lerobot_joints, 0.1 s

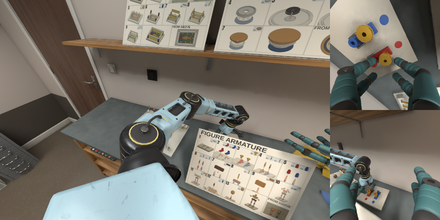R joints 68 -1 -54 42 -53 45 -168, 643 164 337, 21 98 -8, 98 -21 0, 112, tips 19 -66 131, 19 66 131, -19 66 131, -19 -66 131. L joints 78 45 -98 57 -98 77 -144, 561 419 73, -4 18 -98, -93 -36 -3, 34, tips 18 25 131, 19 -25 131, -19 -25 131, -19 24 131. Torso joints 804. Base. Head 72 38. Camera 81 84 656, 23 75 -62, 95 -30 0
{"right_j1.pos": 68.4, "right_j2.pos": -1.3, "right_j3.pos": -54.5, "right_j4.pos": 42.0, "right_j5.pos": -52.9, "right_j6.pos": 44.7, "right_j7.pos": -167.6, "right_grip.pos": 100, "right_thumb_x.pos": 18.6, "right_thumb_y.pos": -66.0, "right_thumb_z.pos": 131.1, "right_index_x.pos": 18.6, "right_index_y.pos": 65.9, "right_index_z.pos": 131.1, "right_middle_x.pos": -18.6, "right_middle_y.pos": 65.8, "right_middle_z.pos": 131.2, "right_ring_x.pos": -18.6, "right_ring_y.pos": -65.9, "right_ring_z.pos": 131.1, "left_j1.pos": 78.4, "left_j2.pos": 45.2, "left_j3.pos": -98.0, "left_j4.pos": 57.2, "left_j5.pos": -98.1, "left_j6.pos": 76.5, "left_j7.pos": -143.5, "left_grip.pos": 31, "left_thumb_x.pos": 18.2, "left_thumb_y.pos": 25.3, "left_thumb_z.pos": 131.1, "left_index_x.pos": 18.6, "left_index_y.pos": -24.9, "left_index_z.pos": 131.0, "left_middle_x.pos": -18.6, "left_middle_y.pos": -24.6, "left_middle_z.pos": 131.0, "left_ring_x.pos": -18.6, "left_ring_y.pos": 24.3, "left_ring_z.pos": 131.3, "t1.pos": 804.2, "forward.pos": 0.0, "left.pos": 0.0, "turn_left.pos": 0.0, "pan.pos": 72.4, "tilt.pos": 38.3}

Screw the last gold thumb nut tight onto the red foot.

{"right_j1.pos": 68.4, "right_j2.pos": -1.4, "right_j3.pos": -54.5, "right_j4.pos": 41.9, "right_j5.pos": -52.9, "right_j6.pos": 44.8, "right_j7.pos": -167.7, "right_grip.pos": 100, "right_thumb_x.pos": 18.6, "right_thumb_y.pos": -65.8, "right_thumb_z.pos": 131.2, "right_index_x.pos": 18.6, "right_index_y.pos": 65.7, "right_index_z.pos": 131.2, "right_middle_x.pos": -18.6, "right_middle_y.pos": 65.7, "right_middle_z.pos": 131.2, "right_ring_x.pos": -18.6, "right_ring_y.pos": -65.7, "right_ring_z.pos": 131.2, "left_j1.pos": 78.0, "left_j2.pos": 42.0, "left_j3.pos": -96.1, "left_j4.pos": 51.0, "left_j5.pos": -95.0, "left_j6.pos": 82.0, "left_j7.pos": -116.4, "left_grip.pos": 30, "left_thumb_x.pos": 18.2, "left_thumb_y.pos": 25.8, "left_thumb_z.pos": 131.5, "left_index_x.pos": 18.6, "left_index_y.pos": -25.0, "left_index_z.pos": 131.0, "left_middle_x.pos": -18.6, "left_middle_y.pos": -24.3, "left_middle_z.pos": 131.0, "left_ring_x.pos": -18.6, "left_ring_y.pos": 24.3, "left_ring_z.pos": 131.1, "t1.pos": 804.1, "forward.pos": 0.0, "left.pos": 0.0, "turn_left.pos": 0.0, "pan.pos": 72.4, "tilt.pos": 38.3}
